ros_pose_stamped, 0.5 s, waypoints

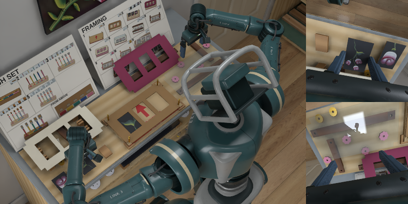R 457 -308 129, 0 0 -100, 0 100 0, 107. L 364 360 61, 1 0 -100, 0 100 0, 57. Base. Camera -326 693 1588, 39 -39 -83, -67 -74 3
right_pose: {position: {x: 0.4567, y: -0.3081, z: 0.1289}, orientation: {x: 0.000, y: -1.000, z: -0.001, w: 0.001}}
right_gripper: {position: 0.1071}
left_pose: {position: {x: 0.3640, y: 0.3603, z: 0.0614}, orientation: {x: 0.002, y: 1.000, z: -0.001, w: 0.007}}
left_gripper: {position: 0.0568}
base: {forward: 0.0000, left: 0.0000, turn_left: 0.000}

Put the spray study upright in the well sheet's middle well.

right_pose: {position: {x: 0.4565, y: -0.3080, z: 0.1291}, orientation: {x: 0.000, y: -1.000, z: -0.001, w: 0.001}}
left_pose: {position: {x: 0.3721, y: 0.2666, z: 0.0987}, orientation: {x: 0.002, y: 1.000, z: -0.001, w: 0.005}}
left_gripper: {position: 0.0448}
